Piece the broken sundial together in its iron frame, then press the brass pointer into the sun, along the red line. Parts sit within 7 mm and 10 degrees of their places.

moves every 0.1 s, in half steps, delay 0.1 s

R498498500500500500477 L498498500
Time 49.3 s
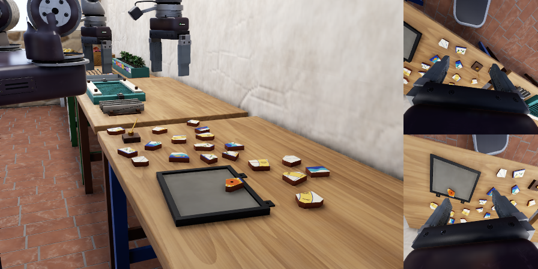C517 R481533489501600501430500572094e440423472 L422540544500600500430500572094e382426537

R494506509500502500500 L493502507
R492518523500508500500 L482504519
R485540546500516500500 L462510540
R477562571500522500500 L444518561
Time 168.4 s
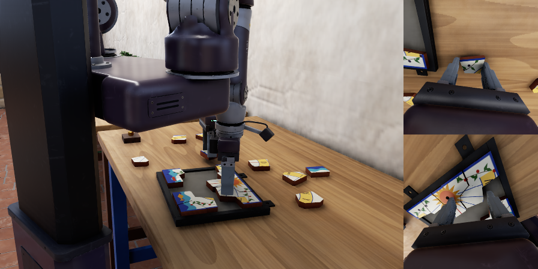C517 R518598465500600501487501401072e517471461 L508599532501600500483500598052e484478517

R558498541500530500500 L484470463500554500500
R581500557500544500500 L481478450500574500500
R596500566500552500500 L476488441500586500500
R601498571502554500500e556514514 L475494436500592500500
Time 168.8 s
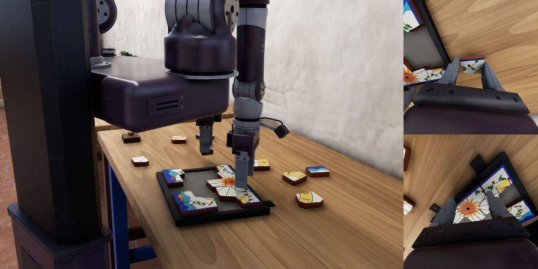C517 R534598476500600501460501408072e526473463 L504595523501600500531499595052e482472511

R601498571500554498500 L473498436500592500500
R603500572500556498500 L471498436500594500500
R603506572500554498500 L473498436500594500500
R603512572500554498500 L473498438500592500500
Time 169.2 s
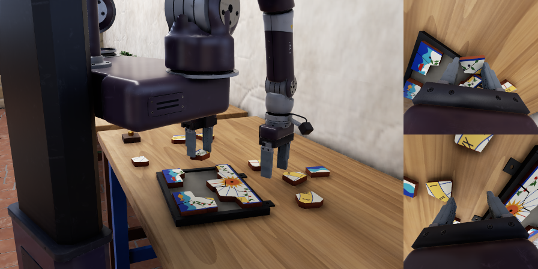C517 R555599491500600501428500431072e537478467 L499595509501600501584499554052e482470503

R603510572500554498500 L476498443500584502500
R601504571500554498500 L479498449500574500500
R592498565500550498500 L484500463498552500500
R579498557502544498500 L488502477498532500500
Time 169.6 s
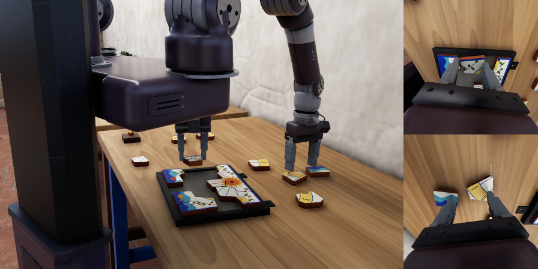C517 R576600505500600500407500462072e546490472 L495595499501600501600499504052e482469496

R557500543503532496500 L492508488500514502500
R534504526502520498500 L497512495500504500500
R514510513 L496510499
R503516505500502498500 Le476510498
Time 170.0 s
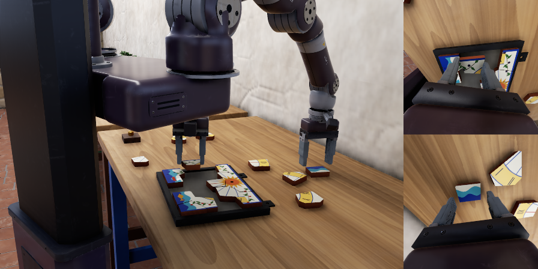C517 R585601512500600501402500478072e550498473 L494597498501600500600499498052e485470496

R498516502 L498502500
R498512500 Le480506496
R498508500 Le482504499
Le482504499
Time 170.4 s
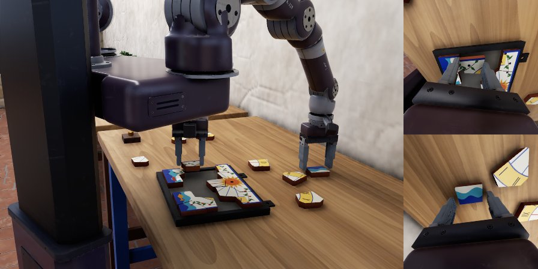C517 R585604512500600501402501478072e550501473 L494597498501600500600499498052e483471495

Le484504499
Le486504499
Le486504499
Le486504499
Le486504499
Le486504499
Le486504499
Le484504499
R498498500 Le484504499
Le486504499
Le486504499
Le486504499
Le486504499
Le486504499
Le486504499
Le486504499
hold
L496500499
L496504499
L496508499
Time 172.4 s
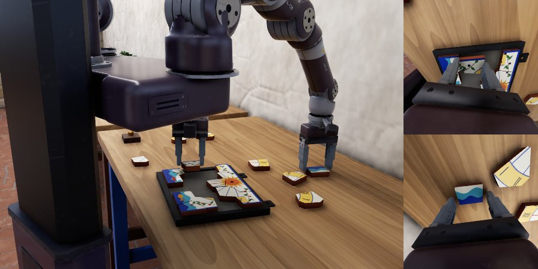C517 R585604512501600501402501478072e550501473 L494598498501600500600499498052e484471496

L498508500
L498510500
L496510499
L496510499
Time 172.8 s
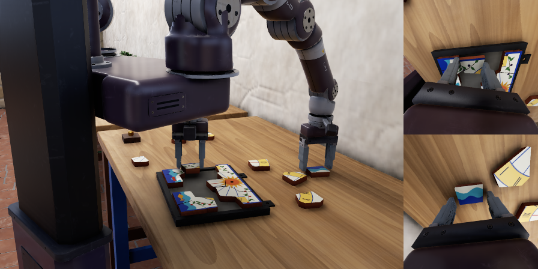C517 R585604512501600501402501478072e550501473 L494600498501600500600499498052e484474496

L500506500
L498502502
L497500504
hold
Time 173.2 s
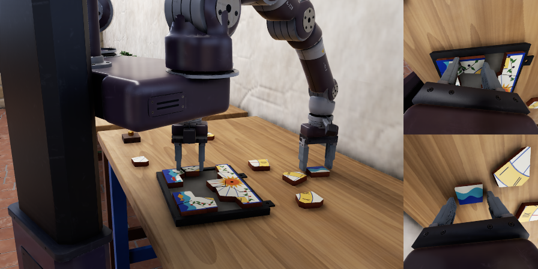C517 R585604512501600501402501478072e550501473 L494601498501600500600499498052e484475496

L498498500
hold
hold
hold
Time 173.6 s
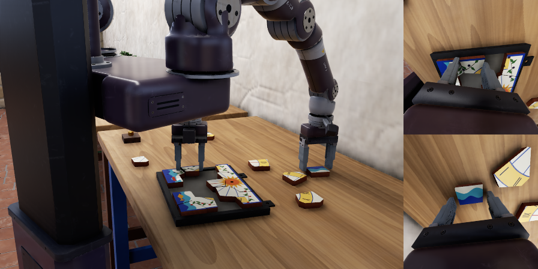C517 R585604512501600501402501478072e550501473 L494601498501600500600499498052e484475496

hold
hold
hold
L500498500
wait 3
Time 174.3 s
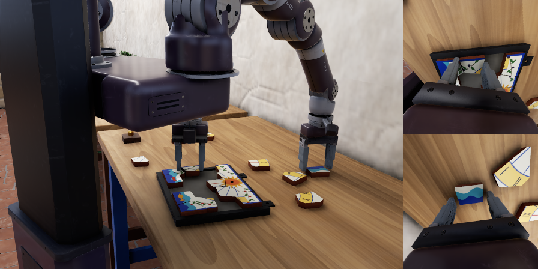C517 R585604512501600501402501478072e550501473 L494601498501600500600499498052e484475496

R498498500500500500470 L498498500500502500510
L498498500500500500503
L498498500500500500500
hold
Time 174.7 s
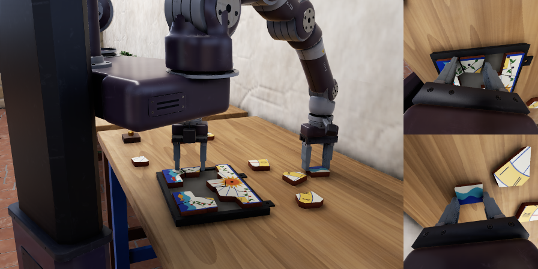C517 R585604512500600501402501478055e550501473 L494601498501600500600499498055e485475496

hold
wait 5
R498482498 L496494499
R498466498 L496488499
R498458500 L498482500
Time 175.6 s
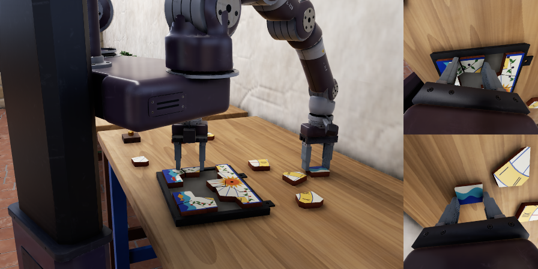C517 R585602512501600501402501478055e550498473 L494600498501600500600499497055e484474496

R496462499 L498484498
R498474500 L498490498
L498496500
hold
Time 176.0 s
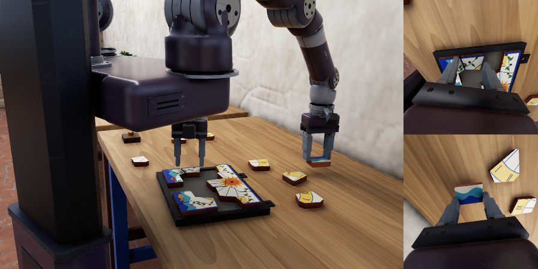C517 R585596512501600501402501478055e549493473 L494598498501600500600499497055e484472496

hold
R498496500 B499501499
B495505490
B487514473
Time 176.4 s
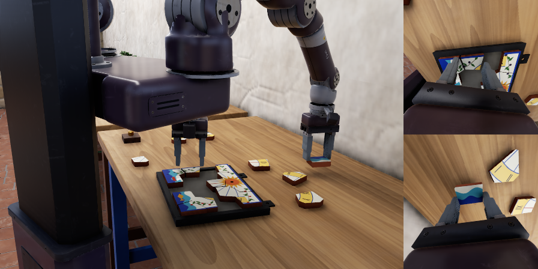C517 R585597511500600501402500479055e549493472 L494598498500600500600500497055e484472496

B478524454
B472531442
B470534437
B471533439
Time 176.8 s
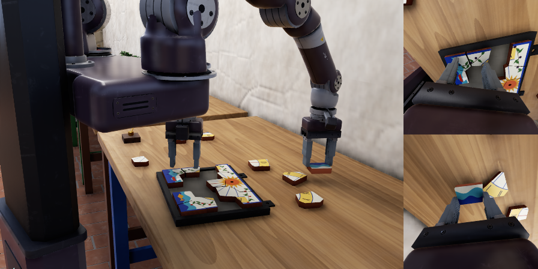C517 R579596494501600501400501492055e536493459 L487598493501600500599499484055e476471493

B476527449
B484518466
B493508484
hold
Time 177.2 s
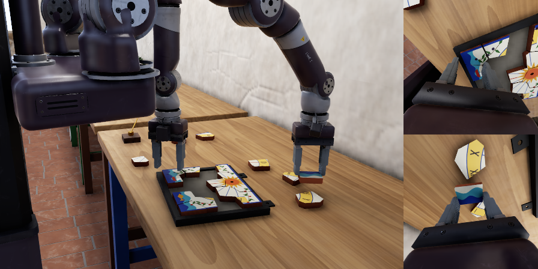C517 R571596480501600501400501505055e527494451 L479598491501600500596499471055e471472491

L505500497
hold
hold
hold
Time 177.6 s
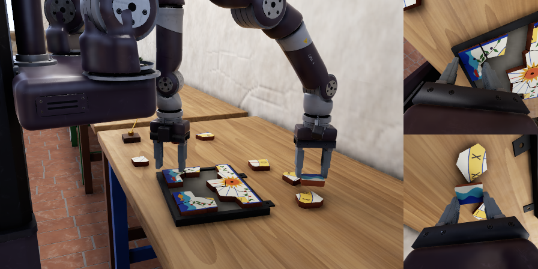C517 R572597479500600501400500505055e527493451 L481598490500600500596500471055e471472491

hold
hold
hold
hold
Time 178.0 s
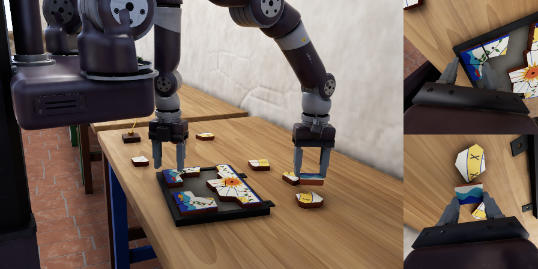C517 R572596479501600501400501505055e527493451 L481598490501600500596499471055e471472491

hold
R478496498500488500500 L485498514500490500504
R454494494500474500500 L472498533500480500500e478500531
R420488492500452500500 L452498564500462500500e452500554
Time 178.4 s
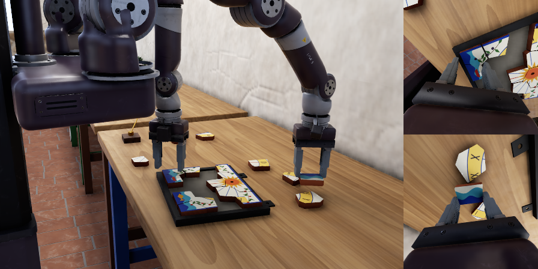C517 R568596479501600501400501496055e525490451 L478598494500600500597500478059e469471494

R390484488500432500500 L433498587500448500500e432502573
R372486487500422500500 L423498600500438500500
R367494484498418502500 L423500602500436500500
R365498484498416502500 L428506597502440500500
